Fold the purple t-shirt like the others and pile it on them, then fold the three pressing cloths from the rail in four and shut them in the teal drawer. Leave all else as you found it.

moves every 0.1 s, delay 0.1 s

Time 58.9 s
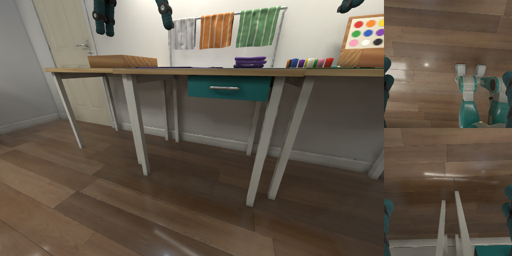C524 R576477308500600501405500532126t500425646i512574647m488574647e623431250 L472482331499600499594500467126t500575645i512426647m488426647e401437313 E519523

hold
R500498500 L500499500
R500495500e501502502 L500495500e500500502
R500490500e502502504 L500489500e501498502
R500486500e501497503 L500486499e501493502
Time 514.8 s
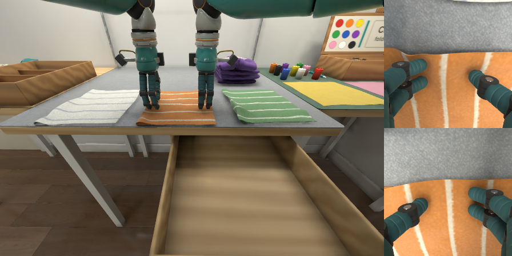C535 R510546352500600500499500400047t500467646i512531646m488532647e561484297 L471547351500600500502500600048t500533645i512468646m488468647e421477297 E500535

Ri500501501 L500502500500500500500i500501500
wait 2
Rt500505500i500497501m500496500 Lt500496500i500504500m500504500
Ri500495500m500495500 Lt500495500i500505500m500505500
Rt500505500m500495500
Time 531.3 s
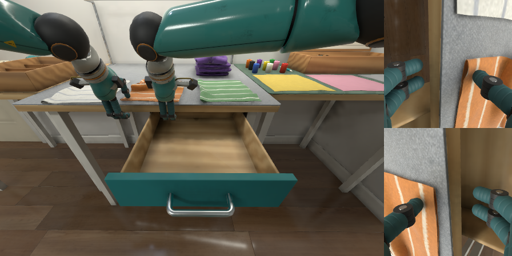C535 R483551354500582558498558418058t500461646i512537647m488537647e553493294 L444552355500582557502443582058t500538645i512463646m488464646e388481278 E500535

hold
hold
R500502500 L500502500
R500503500 L500503500
Rt500501500
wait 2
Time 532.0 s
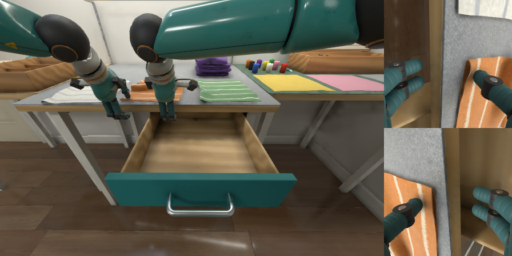C535 R483552354500582558498558418059t500461645i512537647m488537647e553493294 L444553355500582558502442582058t500539645i512463646m488464646e388481278 E500535

R500502498t500502500 L500502497
R500502496 L500502495
R500502494t500503500 L500502493t500498500
R500502493 L500501491
R500502492t500505500 L500501489t500496500
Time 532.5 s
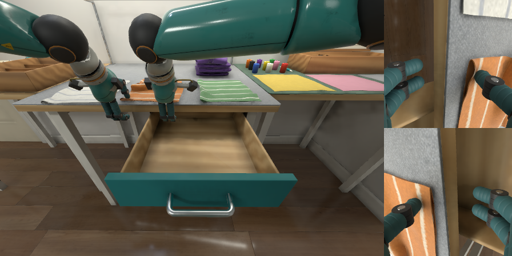C535 R483552352499582558498558418060t500459646i512537647m488537647e553493294 L444553353500582558502442582060t500541646i512463646m488464646e387481277 E500535

R501501491 L500501489t500495500
R501501491 L500501489
R500502491t500506499 L500502489t500495500
R500502491 L500502490t500495500
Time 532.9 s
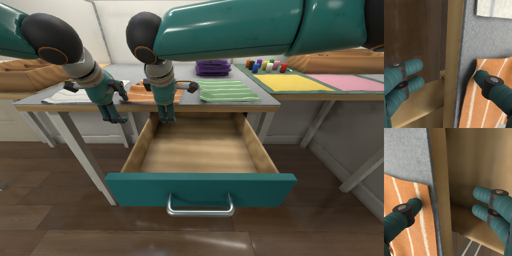C535 R483552349499582558498558418059t500460646i512537647m488537647e555494293 L444553349500582558502442582059t500540646i512463646m488464646e385481275 E500535

R500502492 L500502490
R500502493 L500502491t500494500
R500502494 L500502493
L500502496
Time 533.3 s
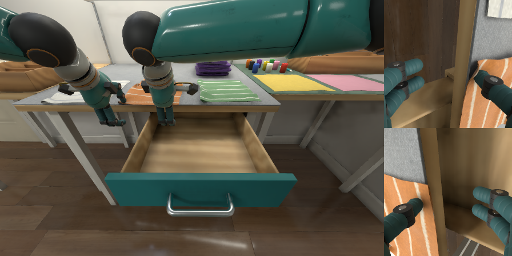C535 R483552346499582558498558418059t500461645i512537647m488537647e555494293 L444553345500582558502442582059t500540646i512463646m488464646e384481274 E500535

Rt500505500 L500502497t500494499
Lt500493499
hold
Rt500506499 L500502499
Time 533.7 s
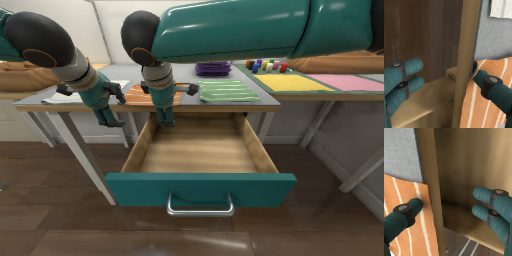C535 R483552346499581558498558419058t500462645i512537647m488537647e555494293 L444553344500582558502442582058t500538646i512463646m488464646e384481274 E500535

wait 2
R501499499 L500498499
R500495499 L500495499
R500493501 L500493501
R500492503t500501500 L500492503t500500499e501493503
R500494507t500496501 L500493508t500504500e503493504
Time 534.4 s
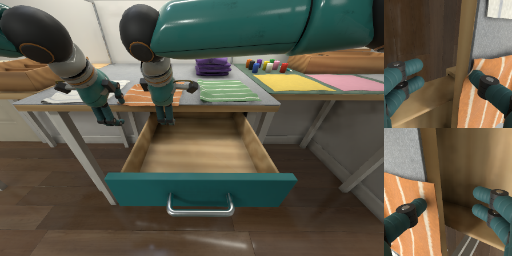C535 R483549346500582557498557418053t500467645i512537647m488537647e556493294 L444551344500582557502443582052t500533645i512463646m488464646e384479274 E500535

R500496511 L500496512t500505500e505497505
R500499513 L501499513t500504501e506500506
R500503513t500498500 L500503512
R499503510 L500504509
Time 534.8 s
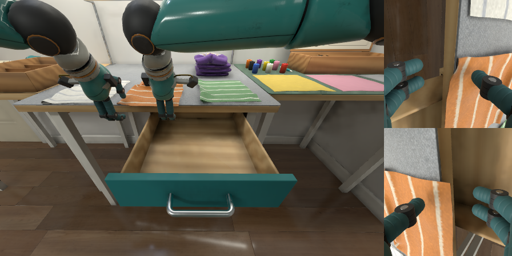C535 R483549350500582557498557418057t500463646i512537647m488537647e554492294 L444549349500582557502443582057t500538645i512463646m488464646e386479276 E500535

R500505506 L500505506
R500508502 L500507503
R500508501 L500508501
R500505500 L500506500
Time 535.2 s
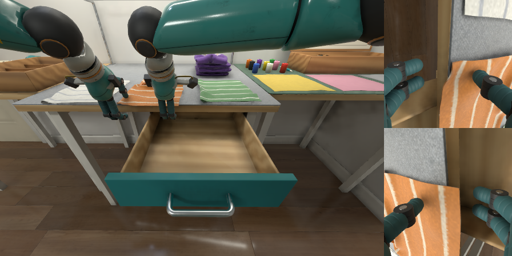C535 R483551353500582557499557418058t500462645i512537647m488537647e553493294 L444552352500582557502443582058t500538646i512463646m488464646e387480277 E500535

hold
hold
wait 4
R500501500
Lt500499499
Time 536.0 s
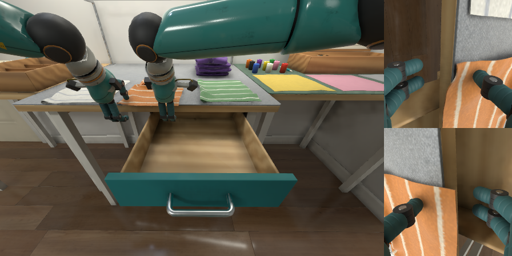C535 R483552353500582558498558418059t500461645i512537647m488537647e553493294 L444553352500582557502443582058t500539645i512463646m488464646e387481277 E500535

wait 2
R500501499 L500500498t500498500
R500501497t500501500 L500500497
R500501495 L500500496
R500501494t500503500 L500500495
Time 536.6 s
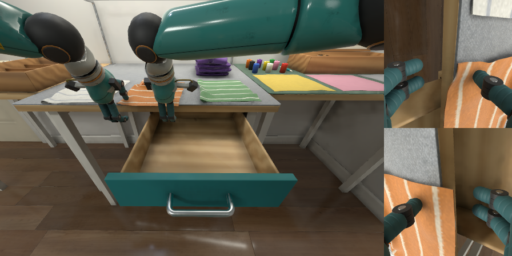C535 R483552351500582558498558418060t500460645i512537647m488537647e553493294 L444553351500582557502443582058t500538645i512463646m488464646e386481277 E500535

R500501494 L500500493
R500501494 L500501493
R500501493 L500501493500499500500
R500501493t500504500 L500501493
